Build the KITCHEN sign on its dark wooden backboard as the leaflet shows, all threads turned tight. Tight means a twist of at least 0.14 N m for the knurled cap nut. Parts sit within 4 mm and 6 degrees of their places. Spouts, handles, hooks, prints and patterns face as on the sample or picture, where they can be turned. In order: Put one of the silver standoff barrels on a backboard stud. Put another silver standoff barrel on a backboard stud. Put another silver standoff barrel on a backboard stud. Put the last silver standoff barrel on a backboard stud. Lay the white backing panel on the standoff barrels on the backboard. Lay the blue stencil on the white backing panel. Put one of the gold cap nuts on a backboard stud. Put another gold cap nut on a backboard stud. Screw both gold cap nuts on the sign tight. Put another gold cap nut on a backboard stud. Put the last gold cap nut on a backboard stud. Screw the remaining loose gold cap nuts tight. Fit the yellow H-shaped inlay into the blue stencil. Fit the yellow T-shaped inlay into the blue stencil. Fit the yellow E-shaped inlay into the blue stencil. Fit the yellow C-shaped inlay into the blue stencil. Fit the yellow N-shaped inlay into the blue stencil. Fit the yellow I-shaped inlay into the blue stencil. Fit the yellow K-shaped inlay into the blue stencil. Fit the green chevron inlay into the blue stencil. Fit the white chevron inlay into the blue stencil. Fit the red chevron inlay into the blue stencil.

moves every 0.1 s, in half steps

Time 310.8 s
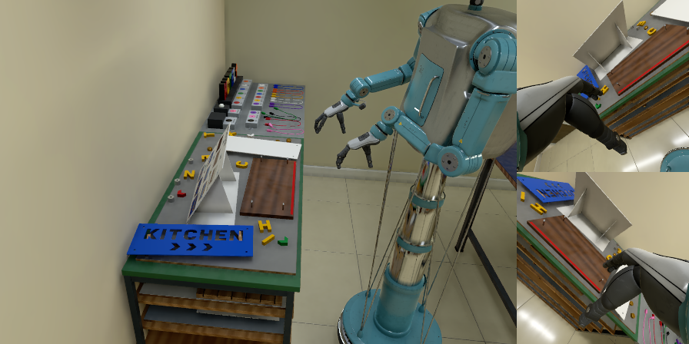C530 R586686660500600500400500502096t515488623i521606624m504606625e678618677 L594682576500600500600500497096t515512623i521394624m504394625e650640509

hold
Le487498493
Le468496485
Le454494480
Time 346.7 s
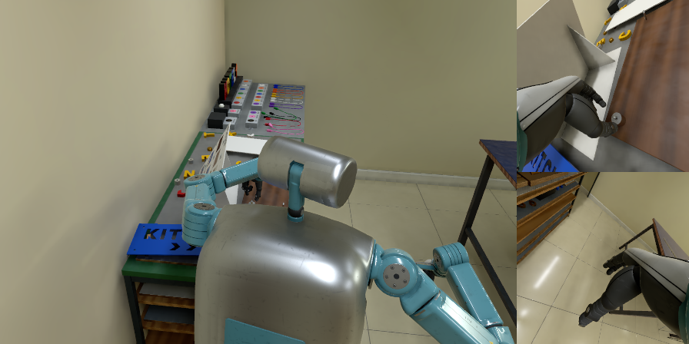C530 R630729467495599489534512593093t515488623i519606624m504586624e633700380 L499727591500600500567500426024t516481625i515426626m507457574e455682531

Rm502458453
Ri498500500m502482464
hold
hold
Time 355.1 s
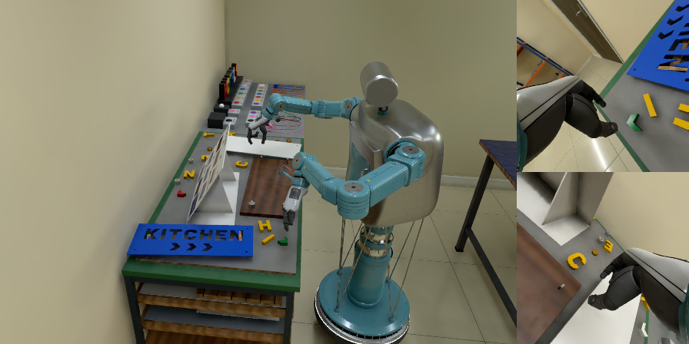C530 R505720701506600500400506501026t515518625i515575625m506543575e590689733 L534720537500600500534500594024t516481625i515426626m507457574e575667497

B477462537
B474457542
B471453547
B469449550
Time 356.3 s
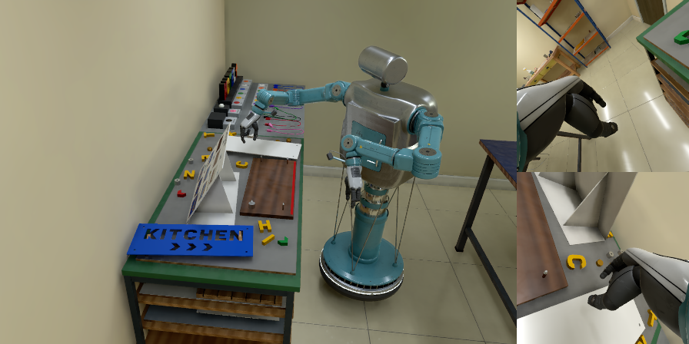C530 R496720707505600503411506454026t515518625i515575625m506543575e556689774 L596720575500600500487500599024t516481625i515426626m507457574e651667558

B466444556
B468447553
B470450549
B472454545
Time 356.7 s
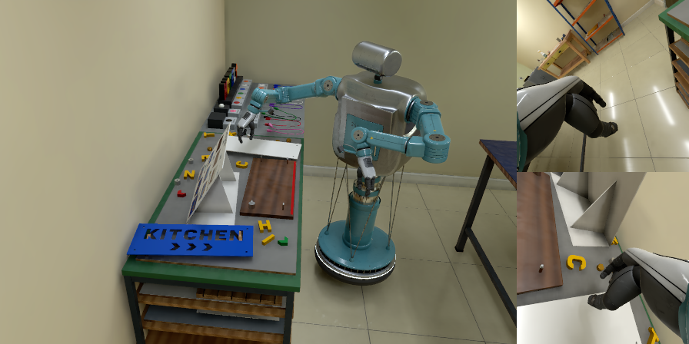C530 R492720708505600504420506441026t515518625i515575625m506543575e540689783 L613720594500600500470500596024t516481625i515426626m507457574e670667586

B475459541
B478464536
B481469531
B484475525
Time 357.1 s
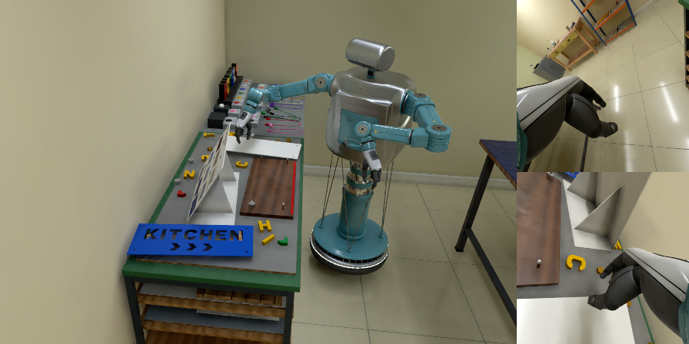C530 R489720708504600504427506432026t515518625i515575625m506543575e528689788 L622720608500600500460500592024t516481625i515426626m507457574e680667607

B488482519
B492488512
B496494506
hold
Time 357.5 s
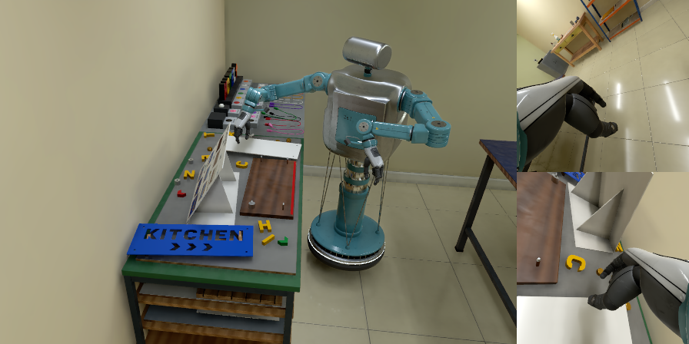C530 R488720708504600504430506429026t515518625i515575625m506543575e524689790 L625720614500600500456500590024t516481625i515426626m507457574e683667615

hold
hold
hold
R496502498
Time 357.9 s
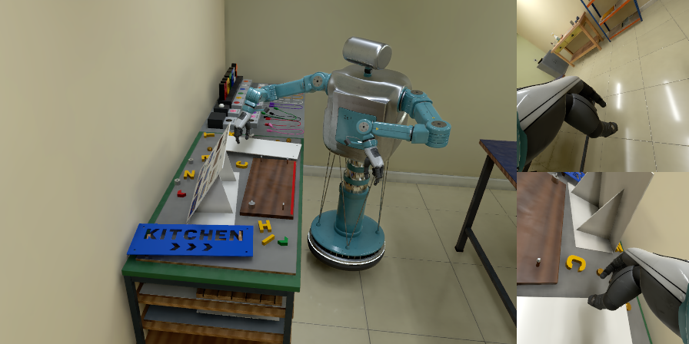C530 R488720707504600504430506429026t515518625i515575625m506543575e524689790 L625720614500600500456500590024t516481625i515426626m507457574e683667615

R473508488500504500500
R446518477498508502500
R425524467498510502500
R414528464496512502500
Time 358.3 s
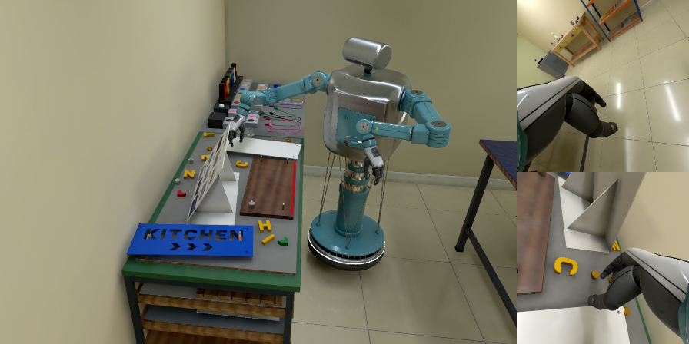C530 R478724703504600503427505432026t515518625i515575625m506543575e523693782 L625720614500600500456500590024t516481625i515426626m507457574e683667615

R410528460496512504500
R410530460499512506500
R410528462499512506500
R414528464496512504500
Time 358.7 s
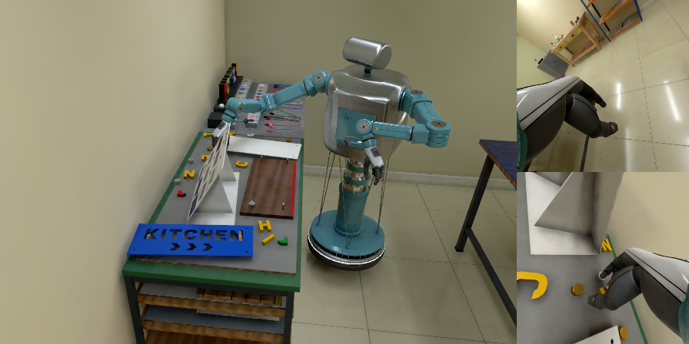C530 R459729695502600502421503439026t515518625i515575625m506543575e521695765 L625720614500600500456500590024t516481625i515426626m507457574e683667615

R425524469496512504500
R439518474498510504500
R464510485
hold
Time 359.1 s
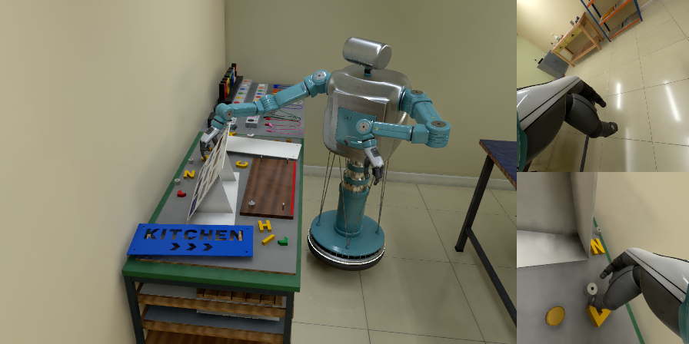C530 R447733690501600500417501444026t515518625i515575625m506543575e520692751 L625720614500600500456500590024t516481625i515426626m507457574e683667615

R498502500
hold
hold
R500520500t500504500i500498500
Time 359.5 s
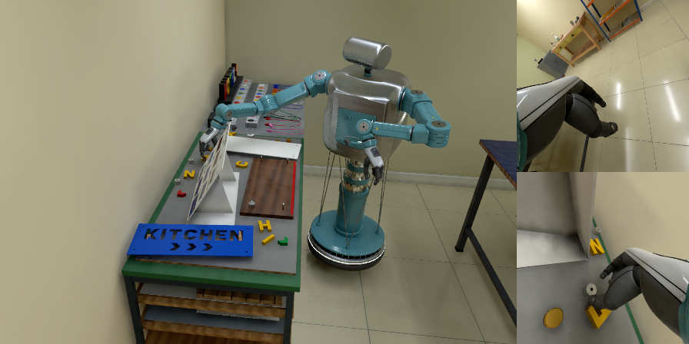C530 R447733690500600500417500444026t515518625i515575625m506543575e520692751 L625720614500600500456500590024t516481625i515426626m507457574e683667615

R500538500t501508499i501494499m500500498
R500542500t500504500i500498500m500501500
R500532500500500502500t500499500
R500520500m500500501
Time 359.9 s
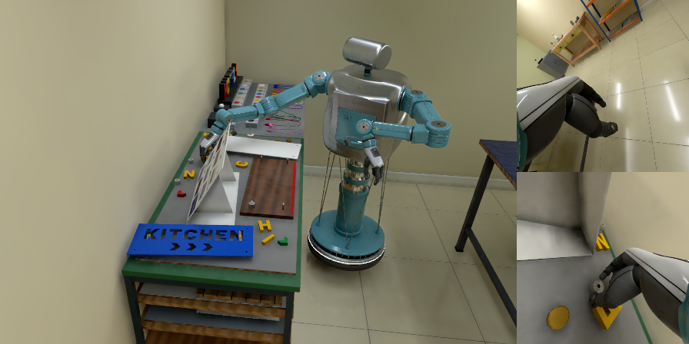C530 R447741690500600500417500444020t515523624i515573625m506544574e521695751 L625720614500600500456500590024t516481625i515426626m507457574e683667615

hold
hold
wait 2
R500502500
R500504500
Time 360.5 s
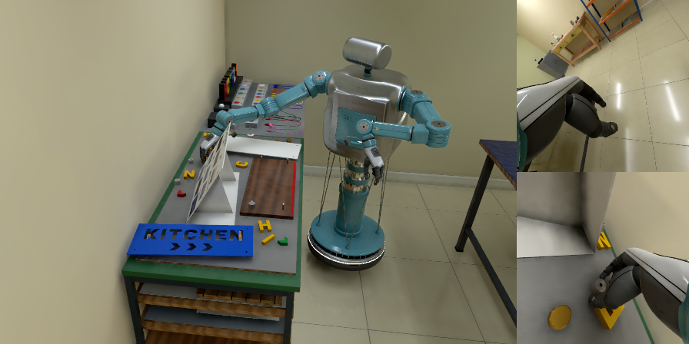C530 R447742690499600500417500444023t515521625i515573625m506543574e521695750 L625720614500600500456500590024t516481625i515426626m507457574e683667615

R500506500
R500506500
R500506500
R500508500
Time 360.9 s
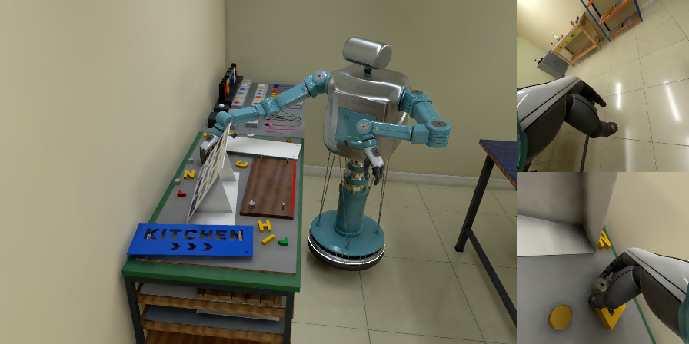C530 R447743690499600500417500444023t515521624i515573625m506543574e522695750 L625720614500600500456500590024t516481625i515426626m507457574e683667615

R500500500
hold
Ri500499500
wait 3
R500498500t500503500i500497500
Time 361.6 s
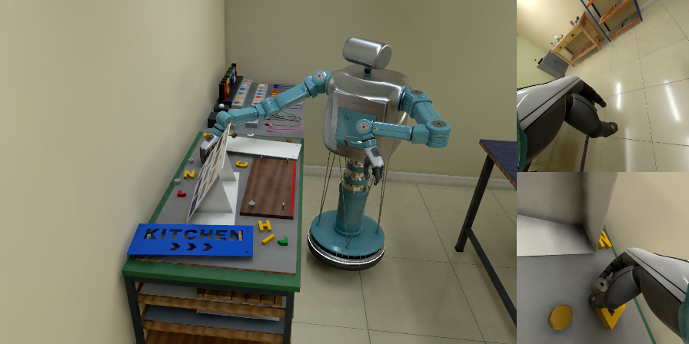C530 R447743690499600500417500444023t515521625i515573626m506543574e522695750 L625720614500600500456500590024t516481625i515426626m507457574e683667615

R500496500t500506500i500495500
Ri500495500
Rt500505500i500494500
Rt500505500i500494500
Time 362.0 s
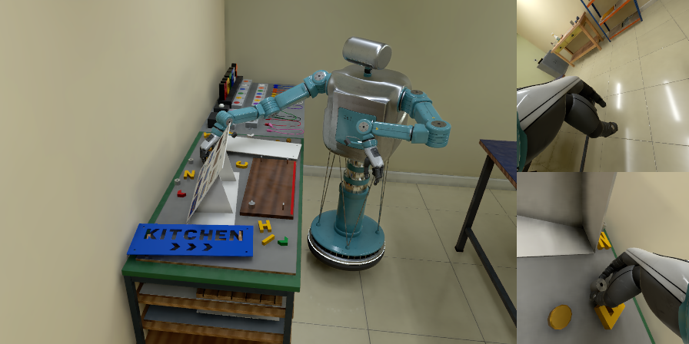C530 R447742690499600500417500444014t515526625i515568626m506543574e522695750 L625720614500600500456500590024t516481625i515426626m507457574e683667615

Ri500494500
Rt500505500i500496500
Rt500505498i500494498m500500499
Rt501511497i502489496m500500497
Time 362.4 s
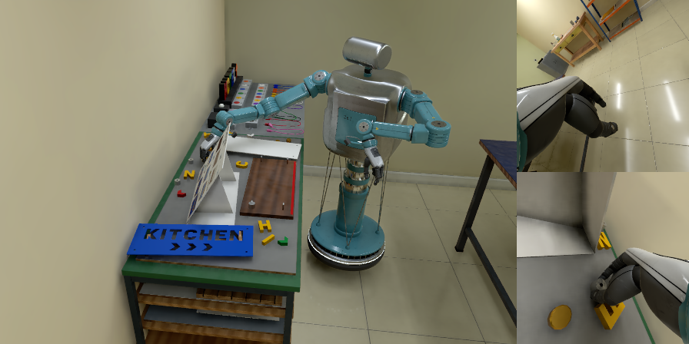C530 R447742690499600500417500444010t515529625i515564626m506543574e521695750 L625720614500600500456500590024t516481625i515426626m507457574e683667615

Rt502515495i503484494
Rm500500497
R510486499500498498500t502516495m500500497
R526464498500492498500m500500497
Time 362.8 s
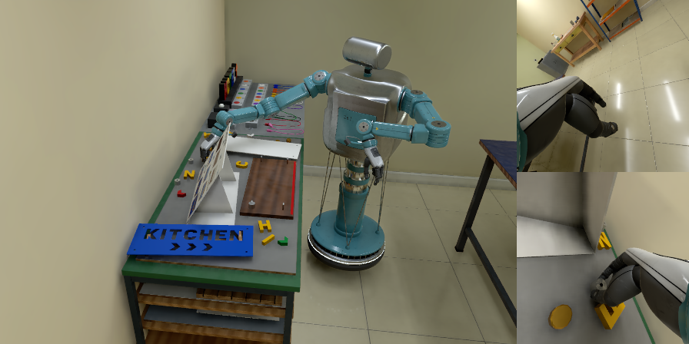C530 R447741689500600500418500443009t515529624i516563625m506544570e521695751 L625720614500600500456500590024t516481625i515426626m507457574e683667615

R550452497500484500500m500500497
R580458497500476500500
R600468495500470500500m500500497
R608476494500468500500
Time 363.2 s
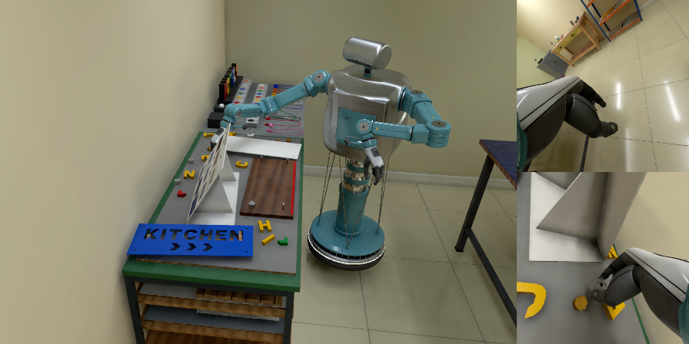C530 R459734689500600500425500433009t515530624i516563625m506544568e522698763 L625720614500600500456500590024t516481625i515426626m507457574e683667615

R608478494500468498500m500500497
R608480496500470498500
R608480494500470498500
R610480494500468498500m500501498
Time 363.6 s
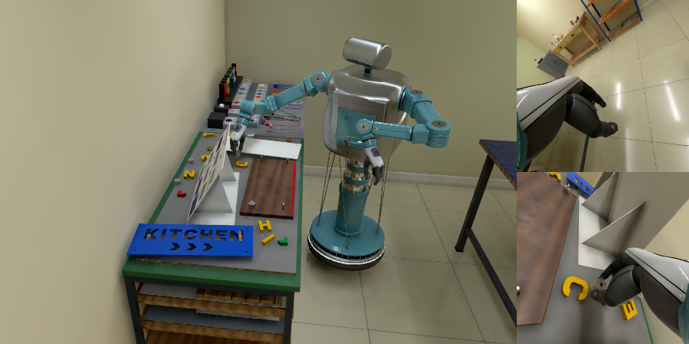C530 R485728688499600500444499417009t515530624i516563625m506544564e524700773 L625720614500600500456500590024t516481625i515426626m507457574e683667615

R610478494500468498500
R608478494500468498500
R608480494500468498500
R608480494500468498500
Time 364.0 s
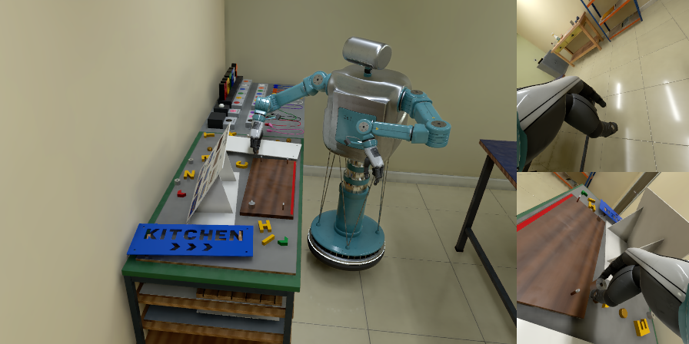C530 R507724686499600499465499406009t515530624i516563625m506545563e525700777 L625720614500600500456500590024t516481625i515426626m507457574e683667615

R608480494502470498500
R608480492502470498500
R608486492500468498500
R604498492500468498500
